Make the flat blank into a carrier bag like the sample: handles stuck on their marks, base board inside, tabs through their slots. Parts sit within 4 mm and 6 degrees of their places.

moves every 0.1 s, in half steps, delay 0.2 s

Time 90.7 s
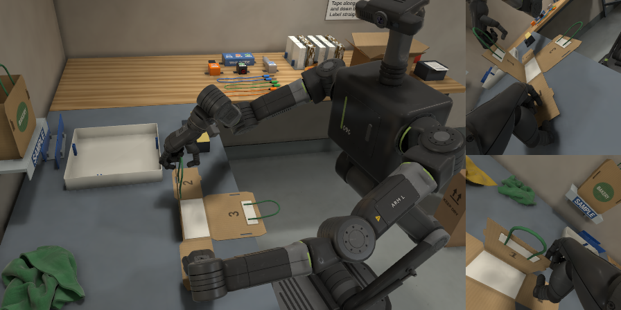C535 R470669459506600501402506481019t516524607i517570608m506544574r490540566l478539560e514663525 L492703390498599511519511402020t517478607i517430608m506456574r490460566l478461559e567653383

Ri500499499 L499442517t500497499
Rm500500502 L497436524503500500500
L496430534507500502500t500496498e499482493
L492428542514500504500t500496498
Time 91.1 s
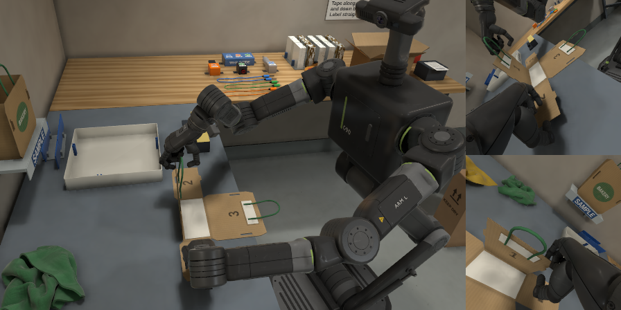C535 R470669459506600501402506481019t516524607i517570608m506544574r490540566l478539560e514663525 L492694392498599511519511402020t517478608i517430608m506456574r490460566l478461559e568651381

L490430552520500504500
L490434560522500504500t500496499
L488442567521500502500
Rm500500502 L488452570521500502500t500497500
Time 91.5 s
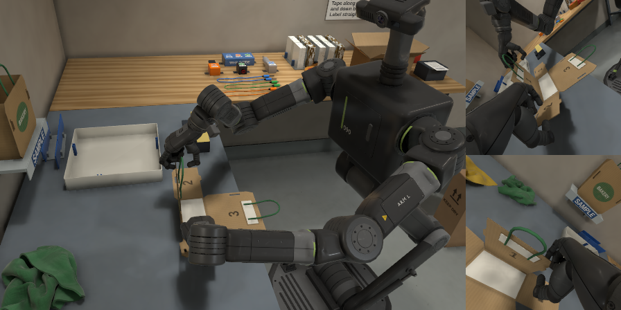C535 R470669459506600501402506481018t516524607i517570607m506544574r490540566l478539560e515663525 L491680399495598519519519404019t517477606i517430608m506456574r490460566l478461559e568648380

L487462572520500504500
L488472567520500504500
L490480560517500504500t500500502
L492488551513500502500t500502503
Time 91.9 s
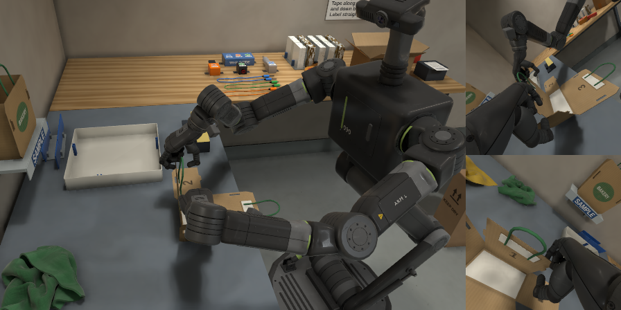C535 R470669459506600501402506481018t516524607i517570607m506543574r490540566l478539560e515663525 L488669412493594532518533407015t517473604i517430608m506456574r490460566l478461559e566649383

L492494539511500501500
L494498527508500500500t501504503
Lt501505503
L500504506
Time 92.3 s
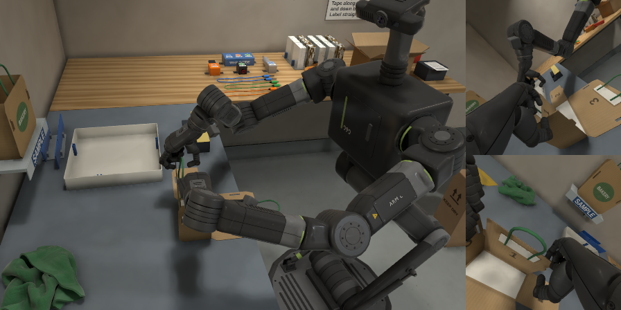C535 R470669459506600501402506481018t516524607i517570607m506543574r490540566l478539560e515663525 L486665423492591541517542411014t516472605i517430608m506456574r490460566l478461559e564651386

Lt500506503
Lt500506503
Lt500506503
R504508502 L503508503t501506503
R507508502 L501508504t501506502
L501508507501498499500t501506502
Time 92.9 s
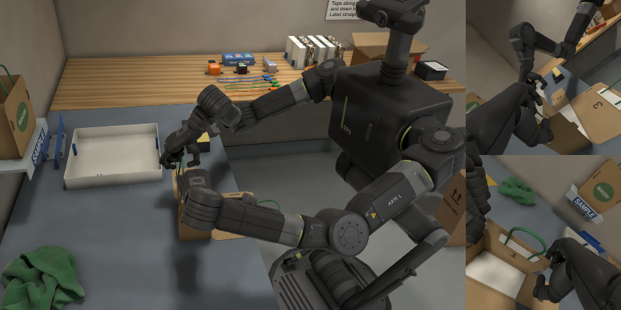C535 R470669459506600501402506481018t516524607i517570607m506543574r490540566l478539560e515663525 L486664425491590543517544412016t517475606i517430608m506456574r490460566l478461559e564652387

L501508513503500500500t501506502
L499508517504500502500
Ri500500501 L499508517506500500500
L498500513t500498499
